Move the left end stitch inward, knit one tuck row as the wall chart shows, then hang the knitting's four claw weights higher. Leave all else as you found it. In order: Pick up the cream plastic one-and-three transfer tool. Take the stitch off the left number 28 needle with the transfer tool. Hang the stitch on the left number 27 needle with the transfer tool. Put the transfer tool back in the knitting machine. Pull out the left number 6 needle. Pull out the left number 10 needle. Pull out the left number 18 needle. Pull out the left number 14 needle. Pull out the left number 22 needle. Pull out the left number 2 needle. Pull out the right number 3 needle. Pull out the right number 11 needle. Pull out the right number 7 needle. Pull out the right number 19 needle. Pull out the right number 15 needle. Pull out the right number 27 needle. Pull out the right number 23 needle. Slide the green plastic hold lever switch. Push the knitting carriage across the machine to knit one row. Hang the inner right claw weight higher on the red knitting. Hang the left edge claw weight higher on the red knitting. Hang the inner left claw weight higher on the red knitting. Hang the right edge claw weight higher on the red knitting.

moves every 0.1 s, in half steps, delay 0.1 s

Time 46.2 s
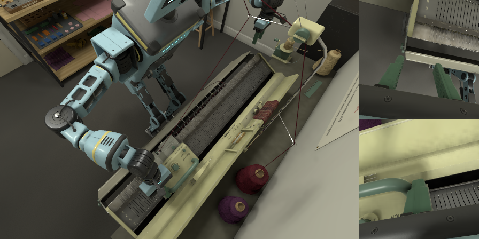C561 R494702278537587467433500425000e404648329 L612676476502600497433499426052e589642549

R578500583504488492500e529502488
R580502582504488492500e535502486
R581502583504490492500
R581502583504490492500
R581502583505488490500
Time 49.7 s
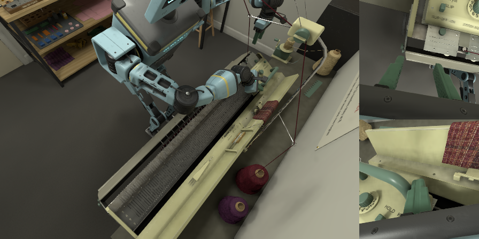C561 R616703411574567509485529405000e510661363 L612676476502600497433499426052e589642549

R520496530
R512496521503498497500
hold
R502496509502498499500
hold
hold
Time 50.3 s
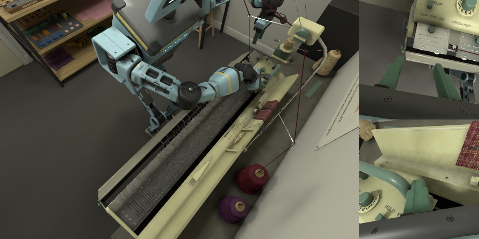C561 R619703415574566510486530406000e513661369 L612676476502600497433499426052e589642549

R493486504e497488490 L506502495497502497500
R481474496 L511502485493504495500
R460454487 L518502472485508489500
R441442474503498497540 L525504461480510483500
R430438460513498497540 L532504452478512480500
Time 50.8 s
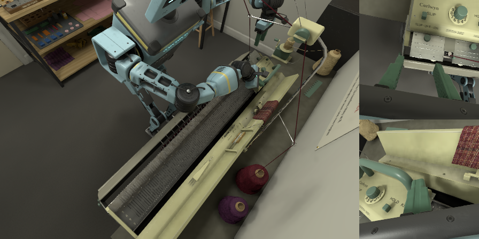C561 R613696413575565511487530406000e511658364 L615677471508599489430497429052e590642549

R424444457521498498540e434490412 L536504446476514478500
R421450457529496494534e422500414 L534500448475516477500
R421456459533494493500 L531494450475516477500
R420458461536494493500 L530490451477516475500
R421460459539494493500 L528488453478518474500
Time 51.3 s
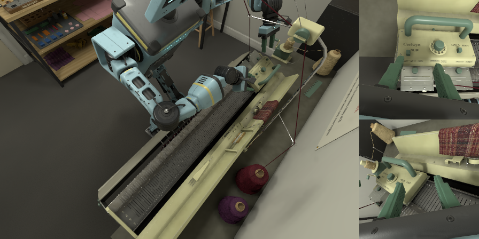C561 R592682402578556528493552415052e492658341 L624677457524591465420498440052e590644549

R423458458538494492500e400516443 L527486454478518474500
R423458458538496492500e395512450 L523484457478518474500
R421458459538496492500e394508459 L519480458480518473500
R420456458538494492500 L516478460481518474500
R420456458538494492500 L512478461481518474500
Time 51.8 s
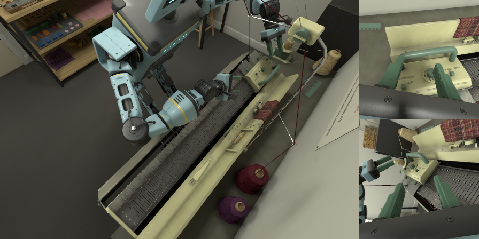C561 R571671391580537548501579438052e465662327 L631672445536574443412508454052e589645549

R421456457538494492500 L510474463481518474500
R421458457538494492500 L506474464482518473500
R421456457538494492500 L504472465482518473500
R423456455538496492500 L498470467482520473500
R420456455538496492500 L495470470484520472500
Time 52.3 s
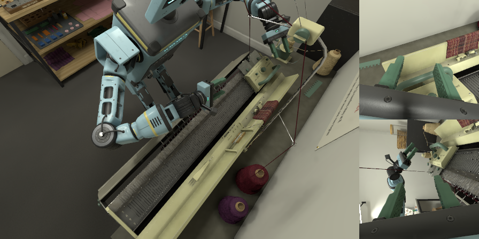C561 R549659380579512560509595469052e437668324 L632665435541553425409524467052e589646549

R419454454538494489500 L494470471484518472500
R419454454538494489500 L492470472482518473500e498498504
R420456452536494490500 L486472475482520473500e497496505
R422456454536494490500 L482470479484520472500
R426458455536494490500 L478472480485520473500
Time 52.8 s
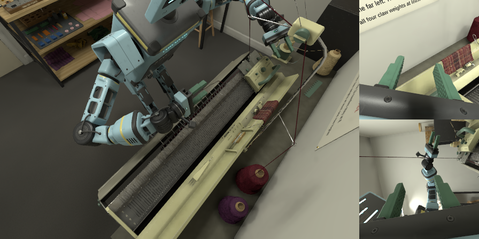C561 R528647368576484563518598503052e414677332 L629656427536529412413544479052e589646550

R431462459532496491500 L476470481485520473500
R450472469525496495500 L473472484485520473500
R469482482516496497500 L470472486484520472500
R485492492507498496500 L467474489484520472500
R495498497 L464476491484520475500
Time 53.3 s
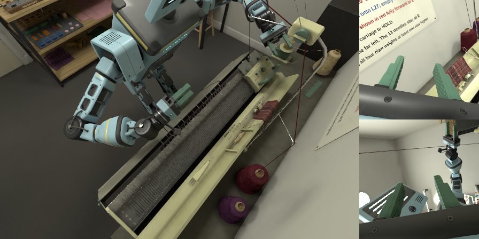C561 R514639360573467560522594526052e401680338 L622649423524508403424563486052e588647550

L461476494484520475500
L459478495485520473500
L458478496485520473500
L455480499484520475500
L451484504484522475500
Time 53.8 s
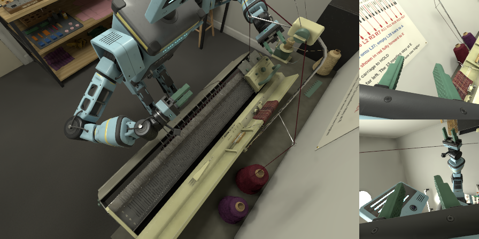C561 R514639360573466560523594526052e401680339 L611642422505489401439578488052e588646551

L450486509484522475500
L448488510482522476500
L447488511482522476500
L446490514482522476500
L445492518482522476500
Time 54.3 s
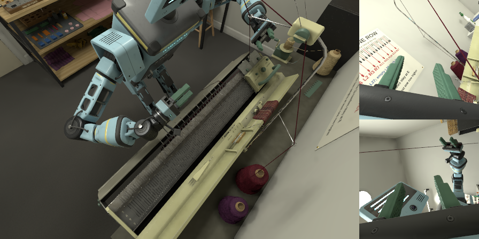C561 R514639360573466560523594526052e401680339 L597638424481475405456589485052e588647551

L444496524482522476500
L444498527481524477500
L448498525482522479500
L454498523484520482500
L466500518488516486500e504492499
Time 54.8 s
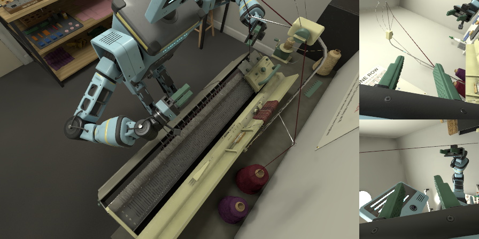C561 R514639360573466560523594526052e401680339 L582638431456466417472593477052e587648552

L479500510492510491500e503492497
L491498505
hold
L500500500
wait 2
B494498500
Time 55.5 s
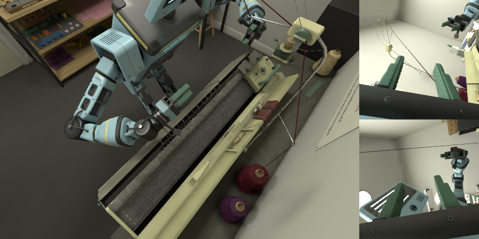C561 R514639360573466560523594526052e401680339 L578638433449465421476593474052e588647551

B483495500
B471491500
B460487499
B451484499
B445483499
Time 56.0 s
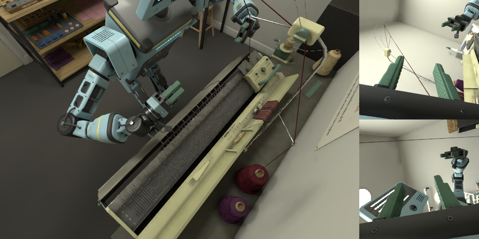C561 R503639364573466560523594526052e390680344 L567638438449465422476593474052e577647556

B442482499
B441481499
B441481499
B444482500
B449484500
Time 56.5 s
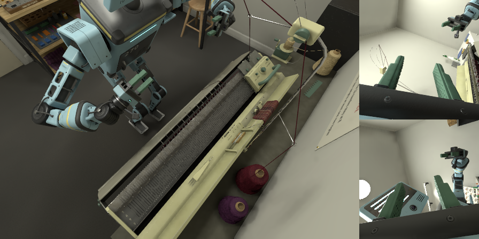C561 R472639377573466559523594526052e359680357 L536638450449465422476593474052e547647568

B458487499
B468490499
B479493500
B490497500
hold
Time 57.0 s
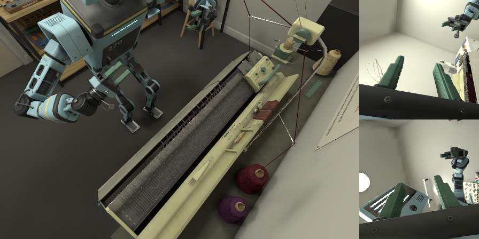C561 R451639386573466559523594526052e338680366 L515637459449465422476593474052e526647577

hold
hold
hold
hold
hold
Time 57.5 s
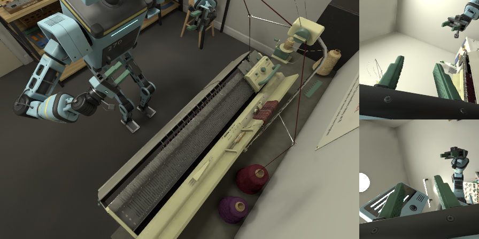C561 R451639386573466559523594526052e338680366 L515638459449465422476593474052e526647577

hold
R500502500 L500502500
R500506500 L500506500
R500514500e500514500 L500514500e500520500
R502522499e502524499 L502522499e500534500
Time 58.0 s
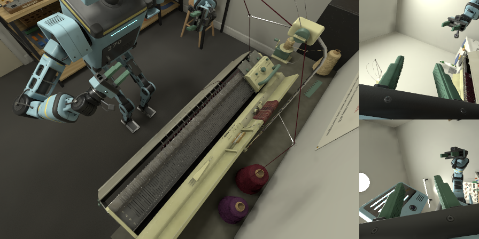C561 R451640386573466559523594526052e338681366 L515638459449465422476593474052e526647577

R502528499e502530499 L502530499e500538500
R500532500500500500500e500534500 L500532500500500500500e501538502
R500542500e498540501 L500540500e501542502
R500548500e498544501 L500548500e500546500
R500550500e500546503 L500550500e500548500
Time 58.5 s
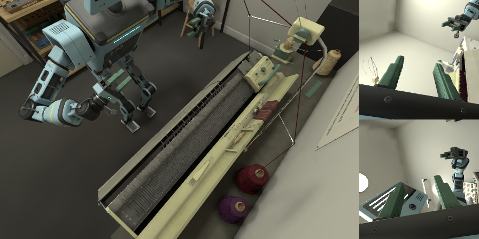C561 R451650386573466559523594526052e338689366 L516648459449465422475593474052e526658577

R500546500e500542503 L500546500e502544499
R500536500e500536500 L500538500e502538499
R500536500e499536498 L500536500e501536502
R502538499e500538497 L500538500e501540502
R502540499e500540500 L502540499e503542500
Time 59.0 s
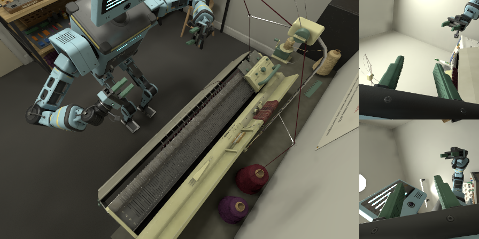C561 R451662386573466559523594526052e338700367 L516660459449465422475593474052e527669577

R500540500e500538500 L502540499501500502500e502538499
R500542500e498538501 L500540500e503536500
R500538500501500502500e499538498 L500538500e503536500
R500538500e500540497 L500540500e503540500
R500544500e500544497 L500542500e503544500
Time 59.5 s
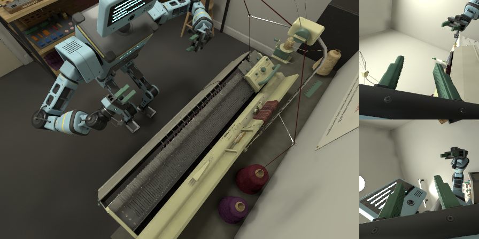C561 R451673386573466559522594526052e338711366 L516671459449465421475593475052e527680577

R500546500e502546499 L502546499e503546500
R502546499e502546499 L502546499e504544499
R502544499e502544499 L500544500e503540500
R500540500e502542499 L500538500e503538500
R500538500e500542497 L500538500e503538500
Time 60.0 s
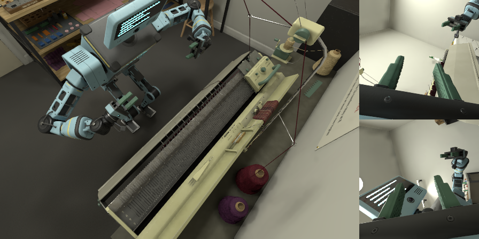C561 R451685385573466559522594526052e338723366 L516684459449465421475593475052e528692577

R500542500e500544497 L500542500e503540500
R500544500e502546499 L500544500e503540500
R500540500e502544499 L500542500e503538500
R500538500e502542496 L500536500e503534500
R500540500e502544496 L500538500e503536500
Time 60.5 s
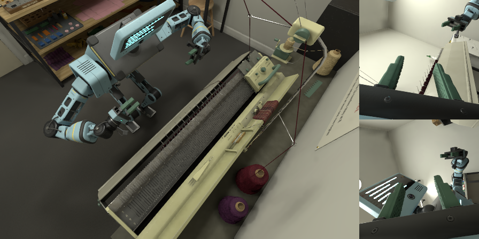C561 R451696386573466559522594526052e338735365 L516695459449465421475593475052e528702577

R500544500e502548499 L500542500e503538500
R500542500e502548499 L500544500e503536497
R500540500e503548500 L500542500e502534499
R500538500e503544500 L498538501e502530499
R498536501e502542499 L498534501499500498500e502528499
